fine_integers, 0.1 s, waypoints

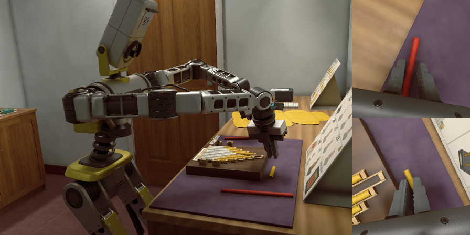R 602 34 73, 14 33 -94, 98 -20 7, 9. L 482 387 46, 33 10 -94, 29 -96 0, 21. Base. Camera 774 -1024 457, -42 88 -23, 90 42 -6
60204,3421,7301,-22665,-18686,-4757,899,48210,38665,4629,-30153,-4492,-5297,2147,0,0,0

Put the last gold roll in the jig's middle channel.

60335,3371,5992,-20709,-20513,-4346,1701,48211,38674,4621,-30154,-4494,-5295,2147,26,2,-7
